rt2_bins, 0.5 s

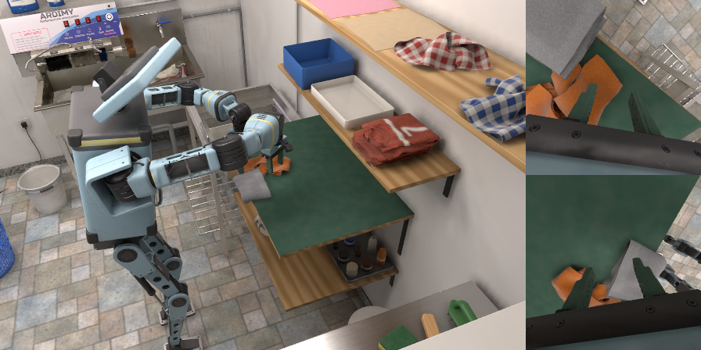R 553 -70 1026, 1 1 -100, -82 -58 -2, 56. L 476 142 961, 1 2 -100, -45 89 2, 48. Base. Camera 157 -1357 2092, 20 75 -64, 95 -30 -5

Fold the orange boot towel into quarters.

0 128 128 128 128 128 128 124 127 115 118 128 129 66 144 128 128 128
